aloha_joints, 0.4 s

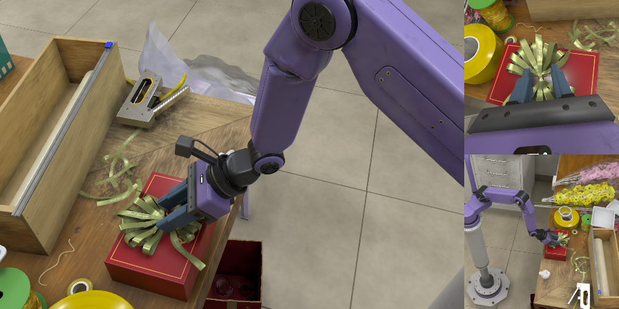R joints -51 72 61 111 132 43 8, 544 43 832, 70 27 -67, 36 -93 0, 36. Camera 311 411 1465, 20 -63 -75, -95 -30 0
[-0.892, 1.262, 1.065, 1.936, 2.303, 0.744, 0.142, 0.38]

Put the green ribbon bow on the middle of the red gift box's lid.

[-0.886, 1.274, 0.938, 2.030, 2.260, 0.725, 0.181, 0.49]
